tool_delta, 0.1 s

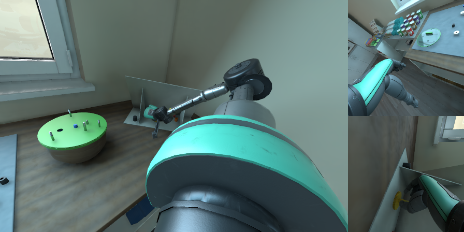R -43 434 642, 23 64 73, -95 -1 30, 13, tips 15 27 125, 16 67 126, 6 44 74, -10 40 66, -22 39 60. L -436 260 -380, 1 100 0, 99 -1 16, 96, tips 15 12 123, 21 -106 124, 4 -106 125, -13 -107 122, -28 -104 102. Base. Head -69 28. Camera 472, 10 53 84, 98 -18 0

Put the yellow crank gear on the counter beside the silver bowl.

R498500503499498499499t500500500i500500500m500500499r500500499l500500500 B500500500 E501500
